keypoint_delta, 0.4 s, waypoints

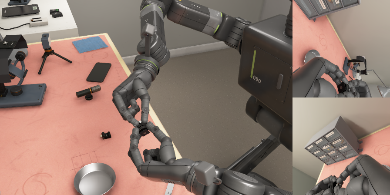R -15 393 462, 33 30 -90, -94 16 -29, 0, tips 15 37 124, 16 56 125, 7 45 63, -10 43 56, -22 42 50. L -5 401 433, -33 -23 92, 84 -51 18, 14, tips 15 -30 124, 23 -59 125, 6 -60 125, -10 -43 56, -22 -42 51. Camera 616, 0 58 81, 100 0 0

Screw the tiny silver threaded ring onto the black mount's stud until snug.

R501500499504499502495501499t501496500i500503500m500499501r500499501l501500500 L499500501489507498513493503t503476492i498513495m500512494r499501500l500500500
